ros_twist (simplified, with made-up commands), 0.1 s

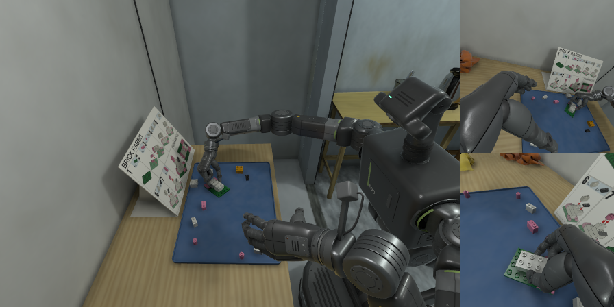R 640 -252 37, -31 38 -87, 76 65 1, 15, tips 14 26 124, 15 66 125, 6 45 63, -10 43 56, -22 42 51. L 500 167 336, 0 -84 -54, -100 -3 4, 96, tips 15 12 123, 21 -106 124, 4 -106 125, -13 -107 122, -28 -104 102. Camera 597 504 789, -3 -78 -62, -99 8 -6

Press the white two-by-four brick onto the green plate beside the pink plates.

right_twist: {linear: {x: 0.000, y: 0.000, z: 0.000}, angular: {x: 0.00, y: 0.00, z: 0.00}}
right_gripper: {position: 0.000}
right_thumb: {thumb_x: 0.000, thumb_y: 0.000, thumb_z: 0.000}
right_index: {index_x: 0.000, index_y: 0.000, index_z: 0.000}
right_middle: {middle_x: 0.000, middle_y: 0.000, middle_z: 0.000}
right_ring: {ring_x: 0.000, ring_y: 0.000, ring_z: 0.000}
right_little: {little_x: 0.000, little_y: 0.000, little_z: 0.000}
left_twist: {linear: {x: 0.000, y: 0.000, z: 0.000}, angular: {x: 0.00, y: 0.00, z: 0.00}}
left_gripper: {position: 0.096}
left_thumb: {thumb_x: 0.000, thumb_y: 0.000, thumb_z: 0.000}
left_index: {index_x: 0.000, index_y: 0.000, index_z: 0.000}
left_middle: {middle_x: 0.000, middle_y: 0.000, middle_z: 0.000}
left_ring: {ring_x: 0.000, ring_y: 0.000, ring_z: 0.000}
left_little: {little_x: 0.000, little_y: 0.000, little_z: 0.000}
